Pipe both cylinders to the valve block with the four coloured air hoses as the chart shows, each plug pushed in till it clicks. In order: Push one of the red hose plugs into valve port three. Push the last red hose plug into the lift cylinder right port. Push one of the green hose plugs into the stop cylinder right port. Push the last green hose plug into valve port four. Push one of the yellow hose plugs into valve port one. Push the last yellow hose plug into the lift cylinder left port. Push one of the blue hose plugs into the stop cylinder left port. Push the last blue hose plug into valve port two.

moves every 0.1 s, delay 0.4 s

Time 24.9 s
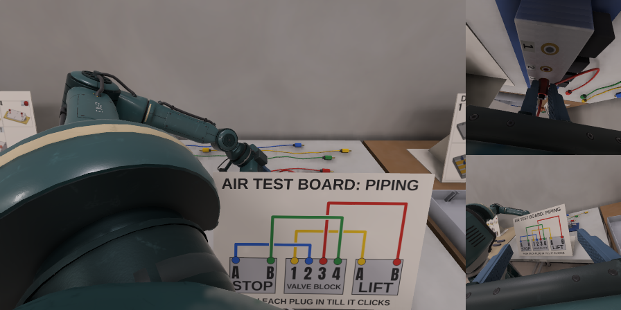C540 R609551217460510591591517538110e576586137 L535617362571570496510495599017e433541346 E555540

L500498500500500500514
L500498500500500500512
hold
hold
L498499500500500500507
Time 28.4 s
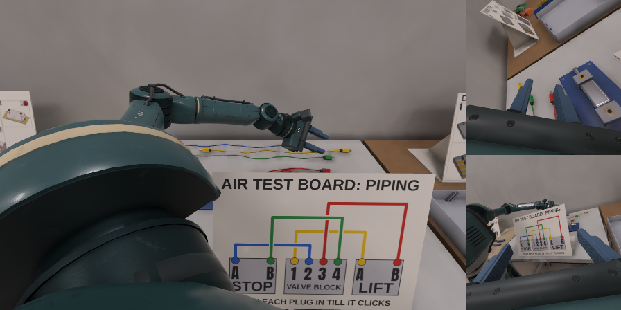C540 R609551217460510591591517538110e576586136 L575595382589545500470561426036e458551354 E555540

L517526510480481508500
L515528509483483507500
L510529506489488504500
L506526503495495502500
L502516501
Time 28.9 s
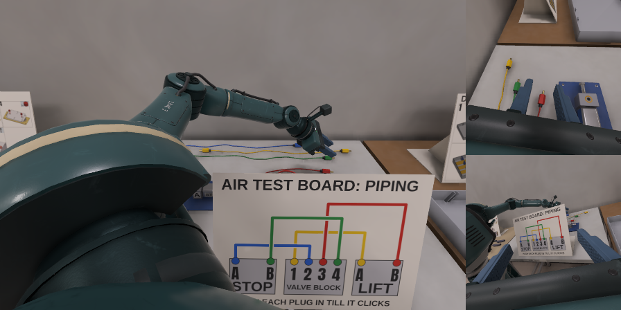C540 R609551217460510591591517538110e576586136 L586605387580559507496518402036e477545356 E555540

hold
hold
L500500500500499500500
L500500500
hold
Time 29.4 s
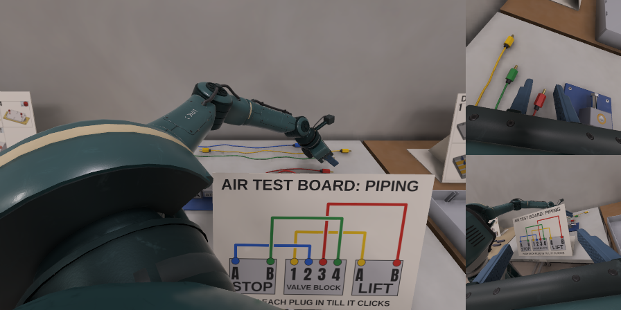C540 R609551217460510591591517538110e576586136 L591618390575566509512500401036e488550354 E555540

hold
L496510498
L493520497
L494524497
L497521498
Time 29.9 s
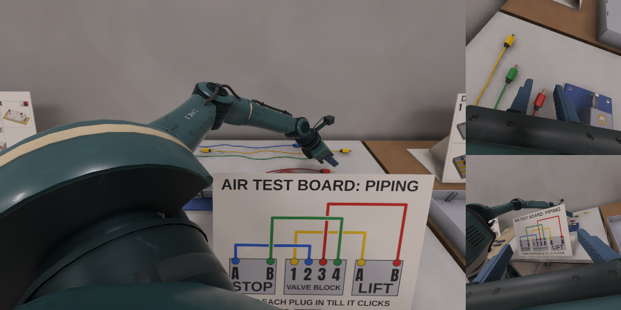C540 R609551217460510591591517538110e576586136 L591618390575566510513500401036e489550354 E555540

L499517498
L500512500
L500507500
hold
L500500500
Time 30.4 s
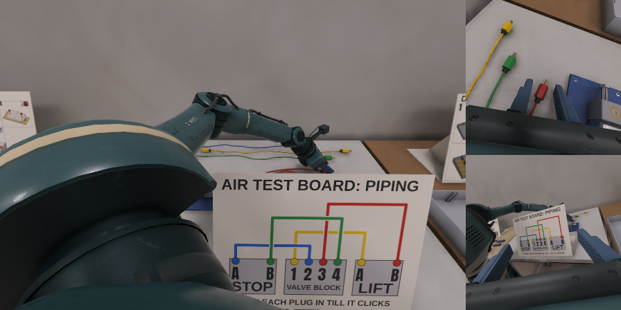C540 R609551217460510591591517538110e576586136 L589627389575566510513500401036e488556353 E555540

L500500500500501500464
hold
L500500500500500500500
hold
hold
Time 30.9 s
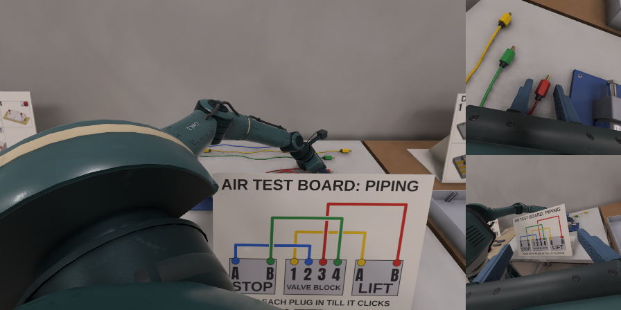C540 R609551217460510591591517538110e576586136 L588630389575566510513500401036e489559352 E555540

hold
L500497500
L500483500
L500467500
L500454501e494462509
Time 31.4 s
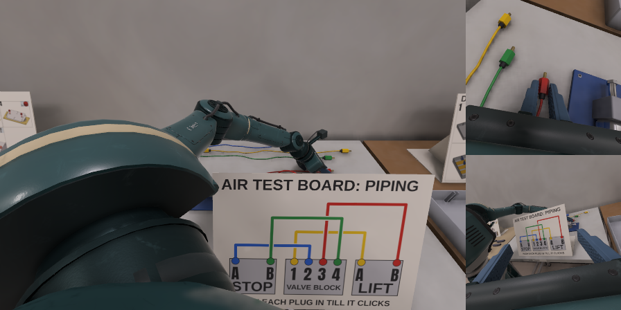C540 R609551217460510591591517538110e576586136 L588630389575566510513500401017e489559352 E555540

L500448501
L500445501
L500449500
L500469500
L500489500
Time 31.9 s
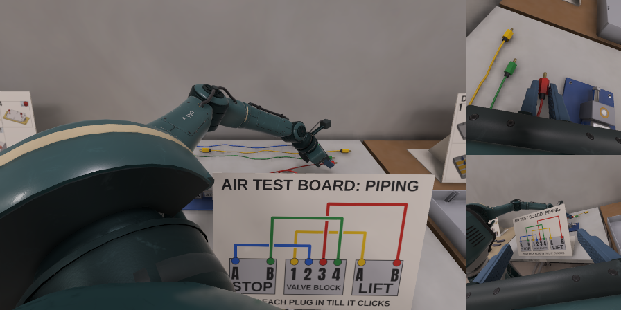C540 R609551217460510591591517538110e576586136 L589617389575566510513500401017e486548355 E555540

hold
hold
hold
L500491500510509500500
L501481499519519500500
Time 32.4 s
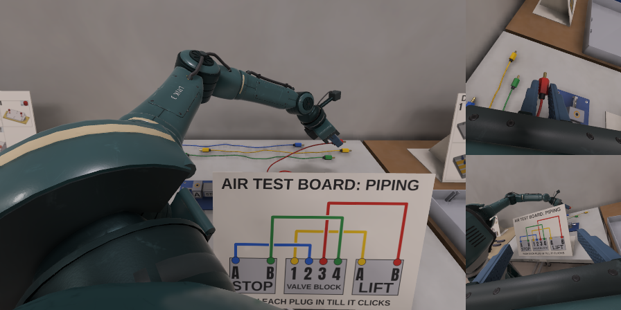C540 R609551217460510591591517538110e576586136 L588597389575566509513500401017e482535356 E555540

L500478498523524500500
L499481497524525500500
L499484496524525500500e493499500
L500485495524524500500e494498500
L500486494524524500500
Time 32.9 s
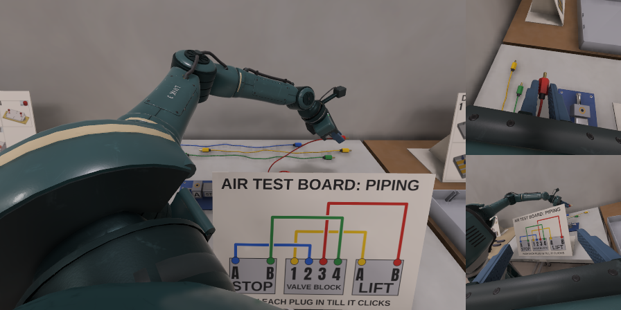C540 R609551217460510591591517538110e576586136 L589592388576564508495518402017e481535356 E555540

L498490492524525501500
L498493489524525500500
L499495487524525500500
L499499487524525500500
L499503487524525500500
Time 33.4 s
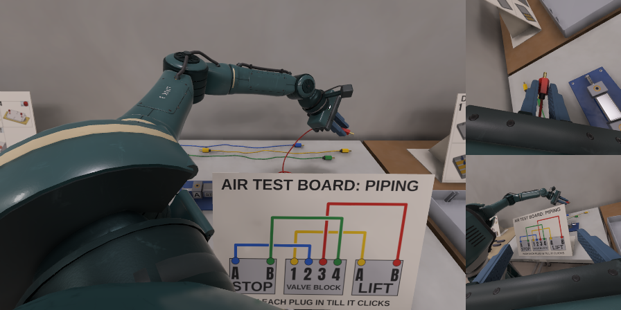C540 R609551217460510591591517538110e576586136 L588584386578563502455558431017e477536357 E555540

L499507488524525500500
L499507489524524500500e500501501
L499508489524524500500
L499508490525525500500
L499510491524525500500
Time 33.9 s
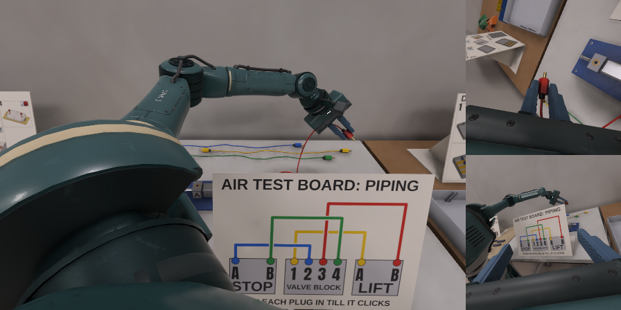C540 R609551217460510591591517538110e576586136 L587583379577564496436576489017e475538357 E555540

L499510491524525500500
L499511490524525500500
L499511490524524500500
L499512491525524500500e502499500
L499513492525524500500
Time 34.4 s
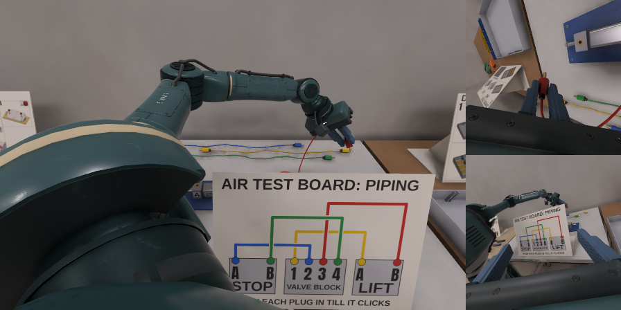C540 R609551217460510591591517538110e576586136 L587588374573568492445566551017e475540357 E555540

L499514492524525501500
L499516491523524501500
L499517490523523500500
L499519489521521500500
L499520488513513500500
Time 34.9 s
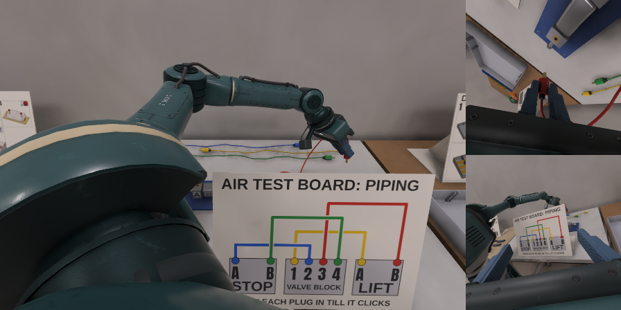C540 R609551217460510591591517538110e576586136 L586594369569572492478531593017e476542357 E555540

L500517489
L500511493
L499504498500500500500
hold
hold
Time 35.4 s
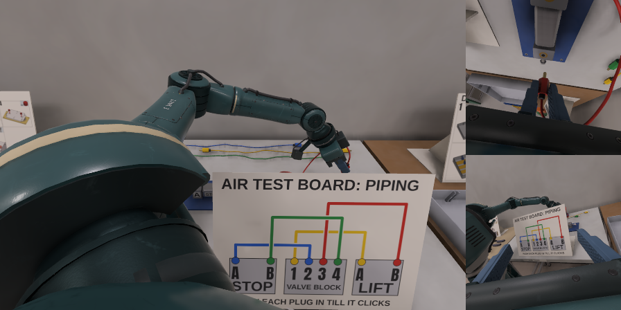C540 R609551217460510591591517538110e576586136 L586604363566575495511498599017e478545356 E555540

hold
L501507499500500499500
L500514498501500498500
L500515498
L500511500
L500509500
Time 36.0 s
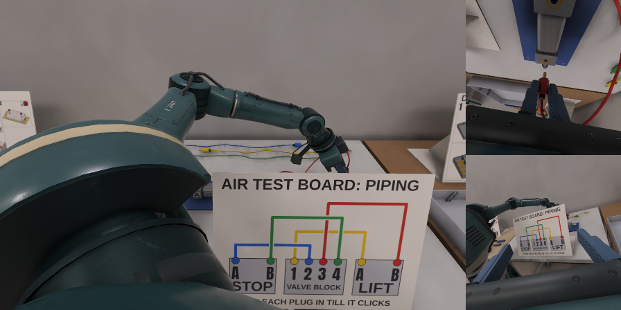C540 R609551217460510591591517538110e576586136 L586606362566575495511497599017e478546356 E555540

L500508500e503499500
L500507500
L500506500
L499505500
hold
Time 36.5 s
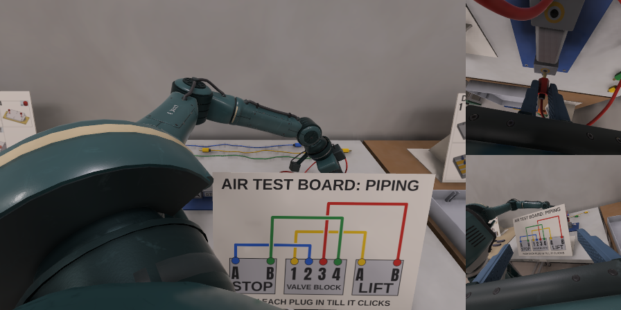C540 R609551217460510591591517538110e576586136 L586613362567574495511496599017e478548356 E555540

hold
L500507500
L500511500
L500511500
L500513500
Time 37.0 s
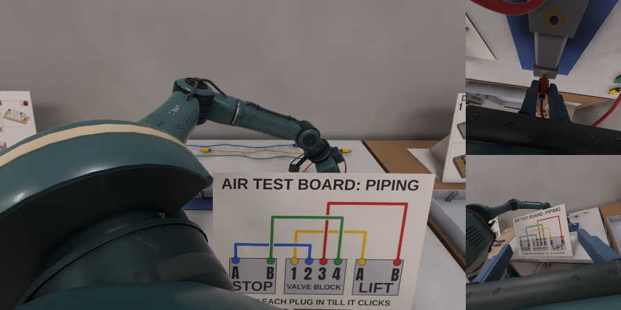C540 R609551217460510591591517538110e576586136 L586614362568574496511496599017e479548356 E555540

hold
hold
hold
L500503500
L500499500
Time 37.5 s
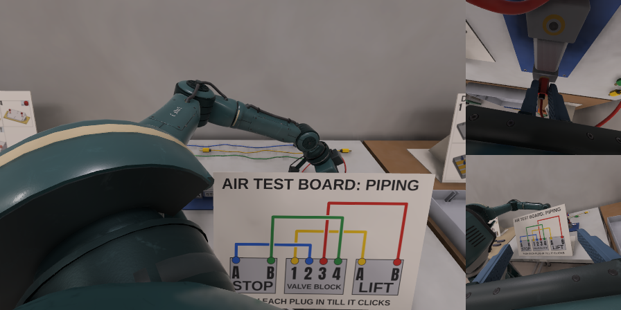C540 R609551217460510591591517538110e576586137 L587616362568573496511496599017e480549356 E555540

L500498500
hold
hold
L500498500500500500514
L500498500500500500512
hold
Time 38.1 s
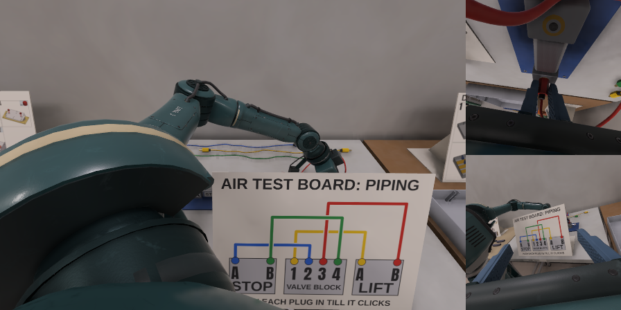C540 R609551217460510591591517538110e576586136 L586616361567574495511497599017e479549356 E555540

hold
L495495501500500500507
L488485503
L482474509
L478468516
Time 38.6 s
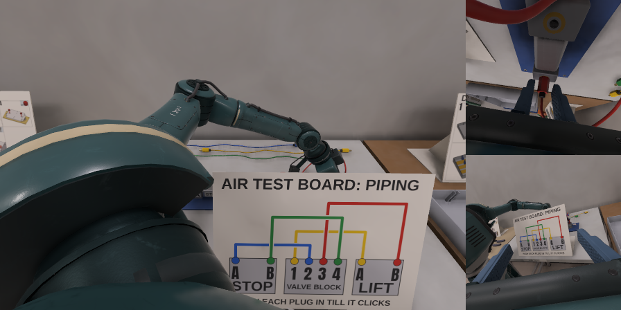C540 R609551217460510591591517538110e576586136 L586616362567574495511496599029e480549356 E555540

L478463526501498498500
L478460536503496496500
L476459542504495495500e473487498
L471462544505493495500
L462466540505492496500
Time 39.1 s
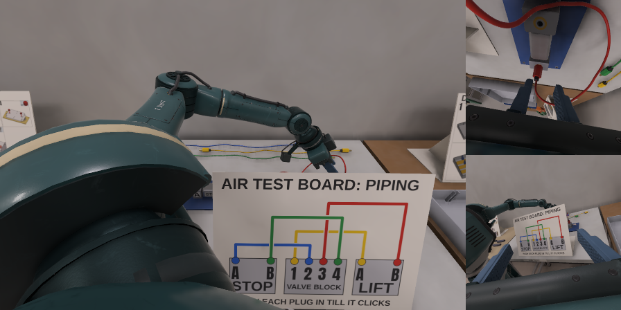C540 R609551217460510591591517538110e576586136 L578604367567574496510496599036e471545356 E555540

L453471534504491497500
L445478529503491500500
L440487524501492504500
L438495520500493509500
L436502516498494514500
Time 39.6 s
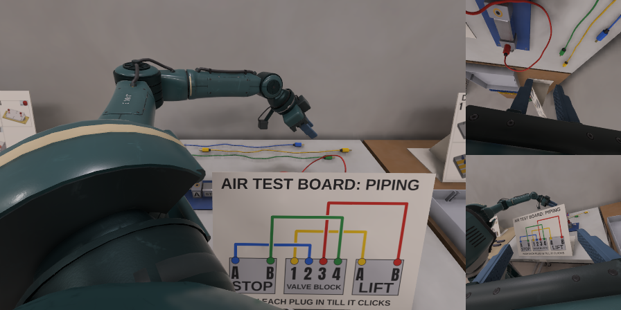C540 R609551217460510591591517538110e576586136 L561583388573568510497488599036e454540354 E555540

L436509514497495519500
L437514512496496524500
L441517511495498528500
L444518510494499531500
L447520508494500532500
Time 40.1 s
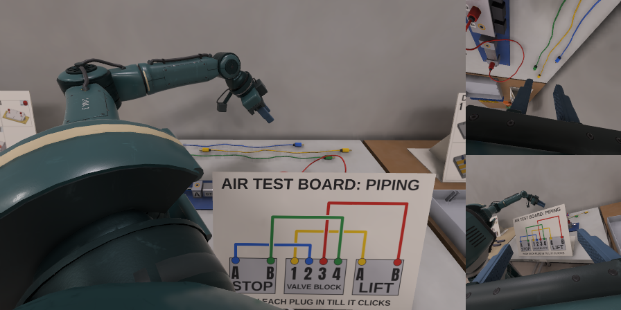C540 R609551217460510591591517538110e576586136 L527579399560578520486486598036e434538346 E555540

L449520507495501532500
L451519507495502533500
L452519507495502534500
L453520508495503533500e521501510
L454522507496503532500e521501510
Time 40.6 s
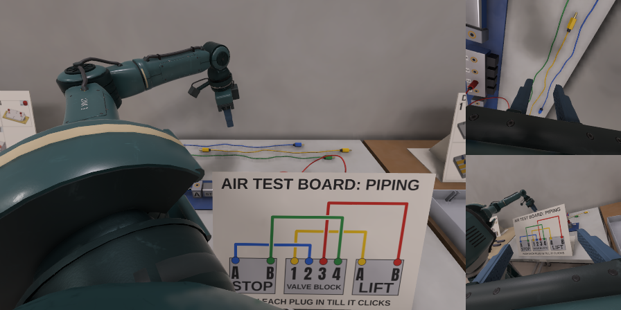C540 R609551217460510591591517538110e576586136 L496589404512598512490489599036e434538346 E555540

L456523507496503531500
L458524507497503530500
L462524507498503526500
L467525506498503521500
L475526504498503515500
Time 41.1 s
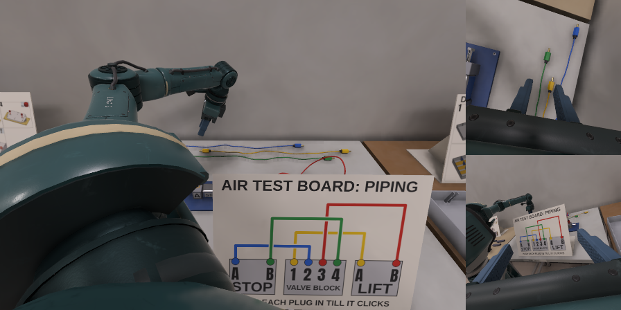C540 R609552217460510591591517538110e576586136 L471601408455589504499495600036e444540351 E555540

L485526503499502508500
L492520502500501503500
L497510500
hold
hold
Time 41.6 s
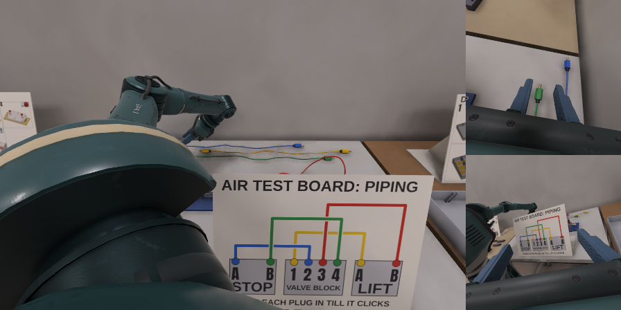C540 R609552217460510591591517538110e575586136 L453615411425566503505500600036e454547354 E555540

hold
L501511500
L502522500501499500500
L502524500e515509502
L501520500
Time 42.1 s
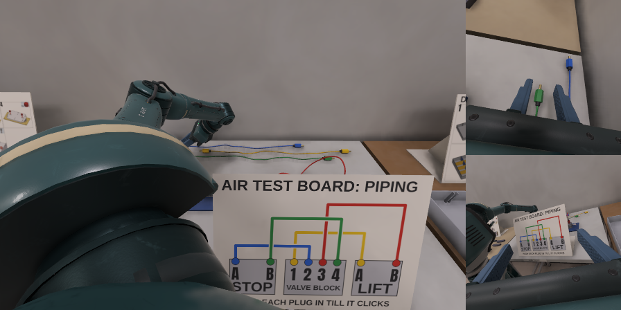C540 R609552217460510591591517538110e575586136 L452619411424565504505500600036e456549354 E555540

L500515500
L500512499
L500507500
hold
hold
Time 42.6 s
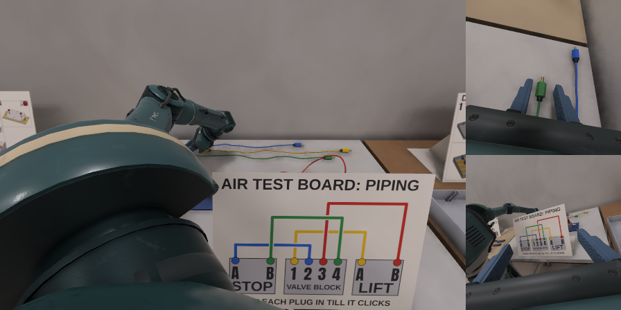C540 R609551217460510591591517538110e576586136 L453627411424565504504499600036e461552354 E555540

L500500500500500500464
hold
hold
hold
hold
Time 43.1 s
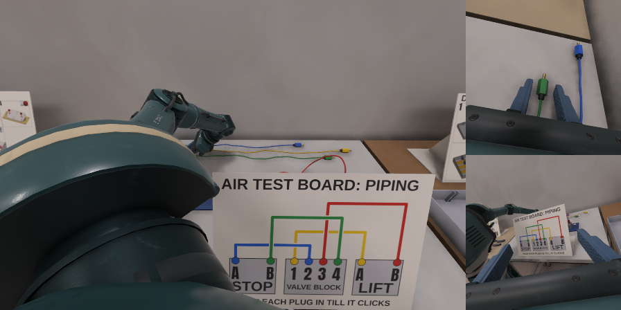C540 R609551217460510591591517538110e576586136 L453630411424565504504499600036e463554354 E555540

hold
L501497500
L501483500
L500467500
L499454500
L500447500
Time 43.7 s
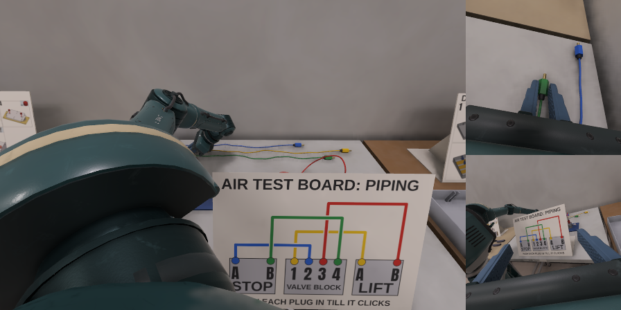C540 R609551217460510591591517538110e576586136 L453630411424565504504499600017e463554354 E555540

L500444500
L500448500
L500468500
L500489501
hold
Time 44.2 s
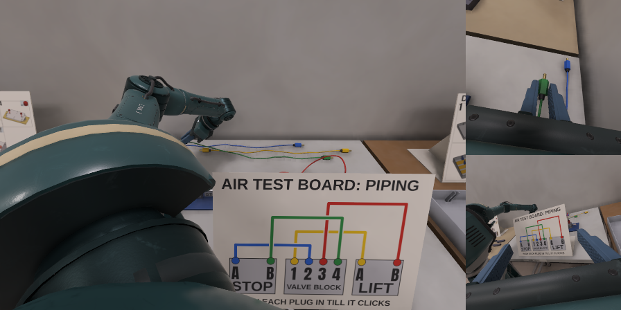C540 R609551217460510591591517538110e576586136 L453612411424565504505499600017e453545354 E555540

hold
hold
L492488501500500497500
L483477502501499493500
L472471503502498489500
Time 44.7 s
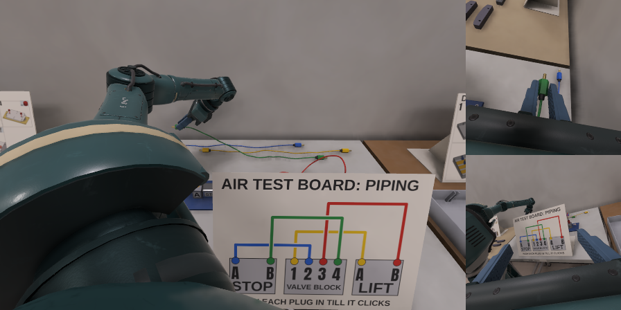C540 R609551217460510591591517538110e576586136 L453597411424565504504500600017e449542353 E555540

L464471503502497486500
L458471502503496483500
L458472496504496480500
L476478481504496478500e462506471
L499487466504495477500e464514469
